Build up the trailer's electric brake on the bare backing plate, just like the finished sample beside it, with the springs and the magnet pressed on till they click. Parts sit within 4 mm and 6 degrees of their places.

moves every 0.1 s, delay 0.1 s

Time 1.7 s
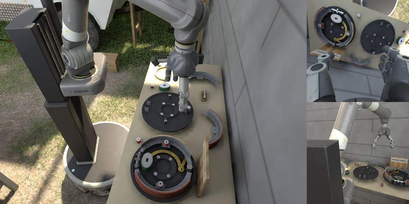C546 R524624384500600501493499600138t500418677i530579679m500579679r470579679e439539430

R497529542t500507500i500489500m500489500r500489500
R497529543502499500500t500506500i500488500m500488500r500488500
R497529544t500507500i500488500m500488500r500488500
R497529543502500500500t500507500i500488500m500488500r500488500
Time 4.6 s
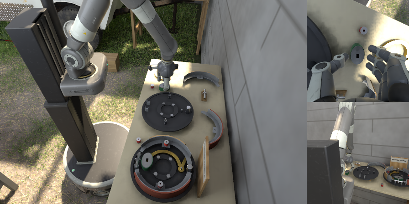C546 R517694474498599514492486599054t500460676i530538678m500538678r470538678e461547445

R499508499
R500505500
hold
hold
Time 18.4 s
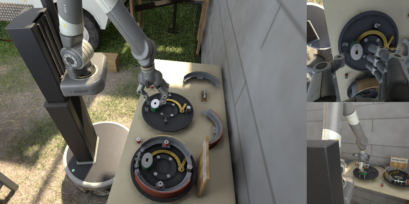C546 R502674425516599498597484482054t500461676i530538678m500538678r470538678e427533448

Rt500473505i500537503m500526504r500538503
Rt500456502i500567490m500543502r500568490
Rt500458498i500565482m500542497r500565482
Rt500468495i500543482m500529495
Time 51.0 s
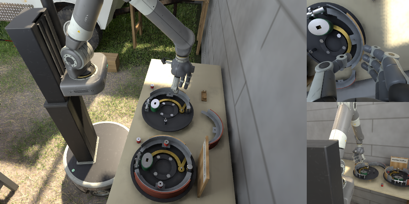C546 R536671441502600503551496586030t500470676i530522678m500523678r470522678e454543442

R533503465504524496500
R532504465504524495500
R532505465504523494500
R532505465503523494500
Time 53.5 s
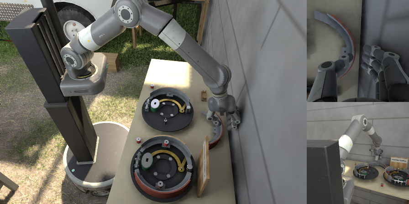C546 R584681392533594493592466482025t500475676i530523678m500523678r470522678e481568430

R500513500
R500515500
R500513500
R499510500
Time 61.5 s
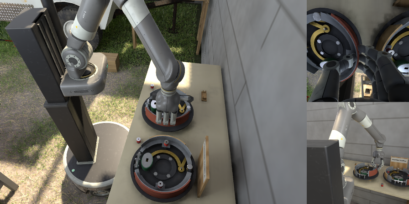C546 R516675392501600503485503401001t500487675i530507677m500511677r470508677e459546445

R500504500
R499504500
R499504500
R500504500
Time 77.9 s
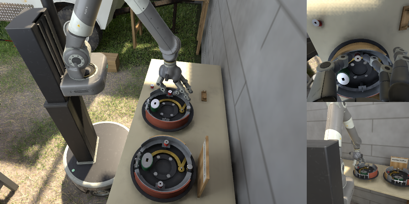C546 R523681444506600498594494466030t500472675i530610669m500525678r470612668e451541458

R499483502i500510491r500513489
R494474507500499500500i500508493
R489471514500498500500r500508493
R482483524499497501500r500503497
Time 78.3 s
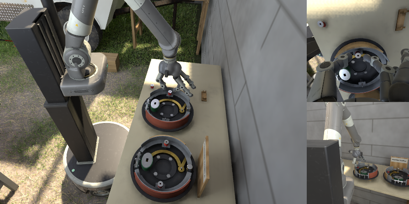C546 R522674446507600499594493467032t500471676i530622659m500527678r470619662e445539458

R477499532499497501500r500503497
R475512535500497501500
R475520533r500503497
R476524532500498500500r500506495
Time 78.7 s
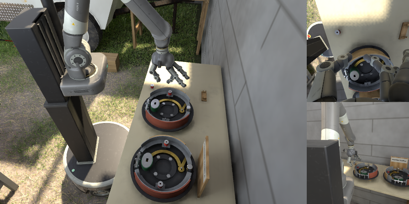C546 R512672458506600498595493471032t500471676i530624657m500527678r470619662e436536460

R478525531500497500500
R479524528
R481523524501498501500
R487519517
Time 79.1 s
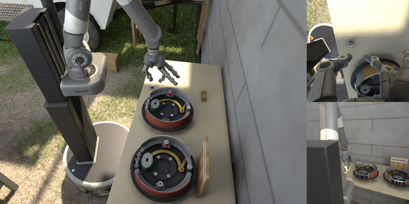C546 R502683472506600498596493474032t500471676i530624657m500527678r470623658e437536464

R494514509501499500500
R497508503
hold
hold
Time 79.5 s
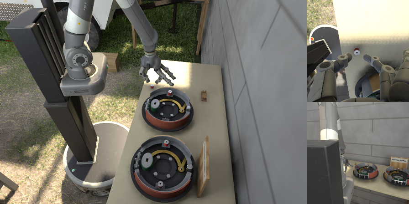C546 R498689477506600498597494475032t500471676i530624657m500527678r470624657e441538467

hold
R500504500
R500508500500499500500
R500512501
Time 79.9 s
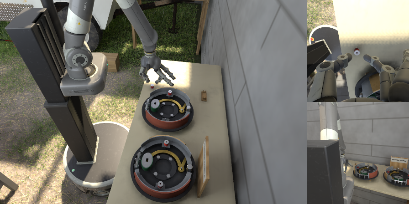C546 R498690477506600499597494475032t500471676i530624657m500527678r470624657e441538467

R500514501
R500513500
R500510499
R500507499
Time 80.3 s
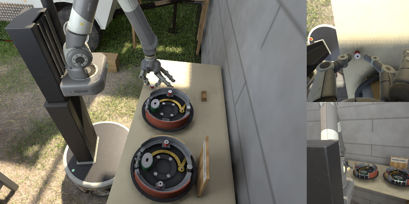C546 R498696477506600499597494476032t500471676i530624657m500527678r470624657e447540469

R500505500
hold
hold
hold
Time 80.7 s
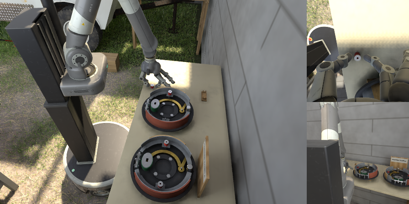C546 R498698477506600499597494476032t500471676i530624657m500527678r470624657e449542470

Rt500505500m500495500
hold
Rt500505500
Rt500505500m500495500
Rt500505500m500495500
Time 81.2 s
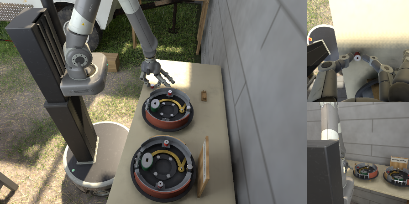C546 R498698477506600499597494476023t500476676i530624657m500522678r470624657e449542470

Rt500505500
Rt500505500m500495500
Rt500505498i500499501m500491497
Rt500515493i500496504m500475488r500497503
Rt500525487i500493506m500461478r500493506
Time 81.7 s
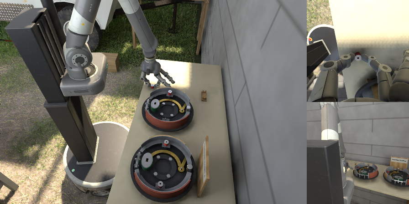C546 R498698477506600499597494476016t500480676i530624657m500519678r470624657e449541470

Rt500527486i500492506m500459476r500491508
Rt500527487i500492506r500492506
Rt500524488i500492506m500462479r500492506
Rt500519492i500492505m500469485r500492506
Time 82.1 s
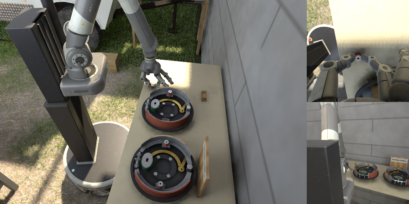C546 R498698477506600499597494476013t500482675i530615664m500518677r470613666e449542470

Rt500513495i500492505m500477490r500494504
Rt500511496i500492505m500480492r500498501
Ri500492505
Ri500492505
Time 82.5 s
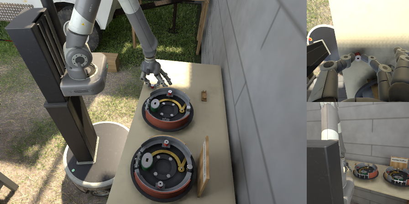C546 R498698477506600499597494476014t500481675i530605671m500518677r470606672e449542470

Ri500491504r500498501
hold
Ri500495502r500497502
Rr500497502
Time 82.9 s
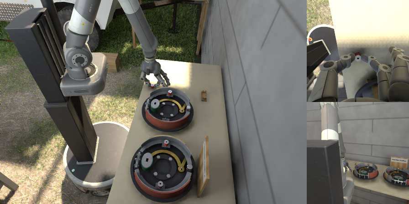C546 R498698477506600499597494476014t500481675i530596676m500518678r470604672e449542470

R500495500
R500487500r500499500
R500474498500499500500
R500462495500497500500
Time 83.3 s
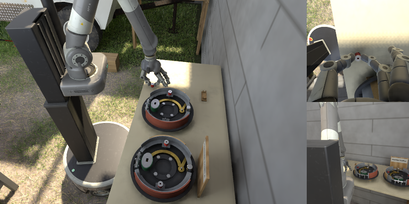C546 R498694477506600499597494477014t500481675i530594676m500518678r470602674e446540469

R502457488500496500500t500514495m500478491r500498501
R505458478499496500500t500516493m500474488r500496502
R508466466499496501500t500519492m500470486
R509477457500496501500t500522490m500466483
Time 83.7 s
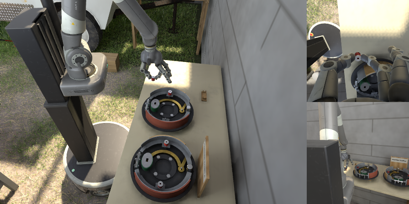C546 R500675470507600499598493482014t500481675i530594676m500518677r470600674e430534461

R511488451500496501500t500524488m500462479r500498501
R511495449499496501500t500527487m500459477
R511500449499496500500
R511501449499497500500r500499500
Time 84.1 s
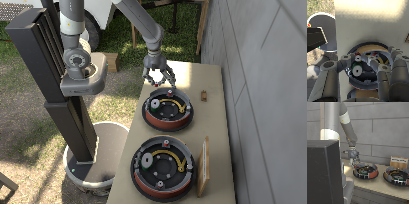C546 R505671448506600500599494489013t500481675i530594676m500517677r470598675e428534456

R510501448499497500500r500499500
R511500449500496500500
R511500449500496500500r500498501
R511501449499496500500
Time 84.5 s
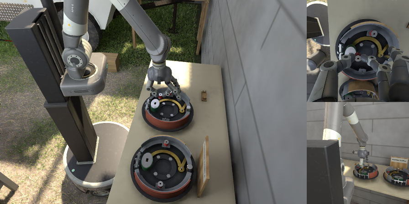C546 R510671425506600500600494495013t500481675i530594676m500517677r470596676e436535452

R510503451499496500500
R510505454499497499500
R508507463499497499500
R504509476
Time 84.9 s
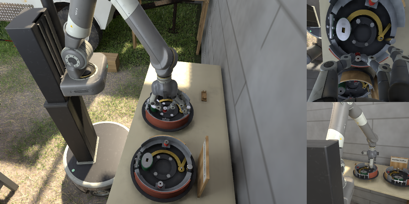C546 R515673404506600500600494500013t500481675i530594676m500517677r470595677e446539446

R502507488
Rt500524488m500462479r500499500
R500500500t500519492i500497501m500469485r500497501
Rt500514495i500494502m500477490r500496502
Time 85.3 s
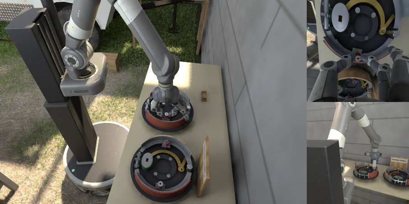C546 R516675400506600500600494501013t500481675i530594676m500517677r470594677e450541443

Rt500511496i500497501m500481492r500497501
R500501500i500501500r500500499
R499501500500500499500t500512495r500502499
R499503501
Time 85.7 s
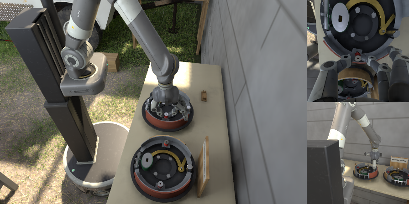C546 R515675400506600500600494501014t500480675i530592677m500518678r470591678e450541443

R499504501
R500505500501500500500i500501499r500501500
R500505500
R500506500
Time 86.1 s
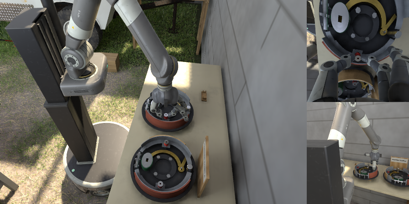C546 R515677400507600501600493501014t500480675i530593677m500518678r470594677e451542442

R500506500
R500505500
R500504500
R500503500
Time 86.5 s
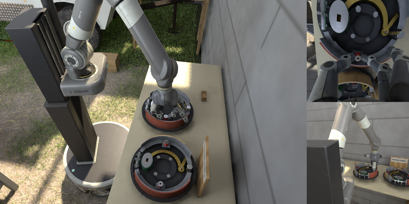C546 R515680400507600501600493501014t500480675i530594676m500518678r470594677e452543442

hold
hold
hold
R500503500
R500507500
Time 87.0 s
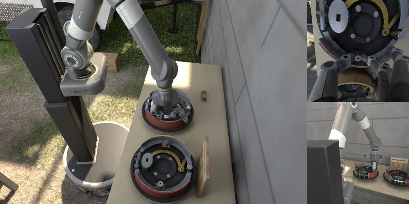C546 R515680400507600501600493501014t500480675i530594676m500518678r470594677e453543442

R500508500t500514495i500501500m500478491r500500499
R500508500t500516494m500474489
R500509501t500519492m500470486
R500509500t500522490m500466483r500501500
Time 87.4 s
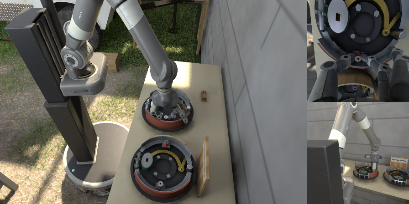C546 R515681400508600500600492501013t500481675i530595676m500517677r470594676e454543441

Rt500524489m500463480
Rt500526487m500459477
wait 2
R500503500t500513495m500478491
R500499500t500500501m500499500
R500499500t500498500m500501500
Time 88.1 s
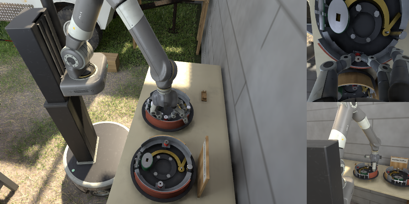C546 R515681400507600500600493501013t500481674i530595676m500518677r470595676e453543441

Rt500498500m500502500
R500500500t500497499m500503499
R500498500t500495500i500508496m500505500r500509496
R500492500t500493500i500516491m500505500r500517491
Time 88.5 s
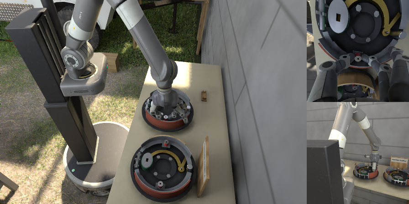C546 R515681400507600501600493501020t500478675i530595676m500521677r470595676e453543441

R500483500t500495501i500517491m500504501r500520488
R500466500i500516490r500519487
R500452500i500514490r500514490
R500447500i500511491r500510492
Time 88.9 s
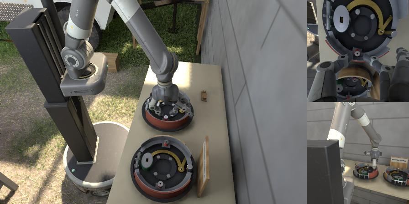C546 R515670400507600500600493502029t500473675i530614665m500525678r470617663e448540443

R500453500i500508493
R501472500r500502498
Rr500503497
R501500500i500501499
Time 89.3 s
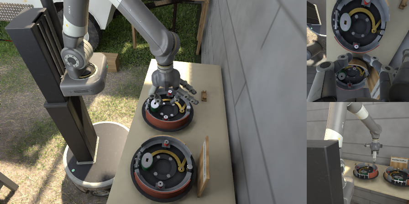C546 R515653400508600500600492501030t500472675i530624657m500525678r470622659e437536446

hold
hold
hold
hold
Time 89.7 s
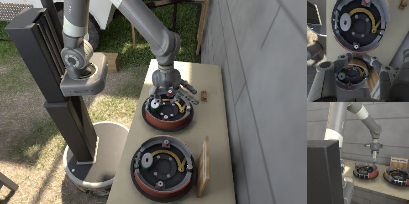C546 R515654400507600501600493501030t500472675i530624657m500525678r470622659e438536446

hold
hold
hold
hold
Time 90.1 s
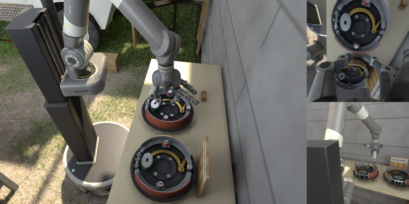C546 R515654400507600501600493501030t500472675i530624657m500525678r470622659e438536446

hold
hold
hold
hold
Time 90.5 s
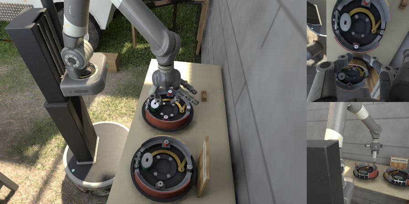C546 R515654400507600501600493501030t500472675i530624657m500525678r470622659e438536446

done
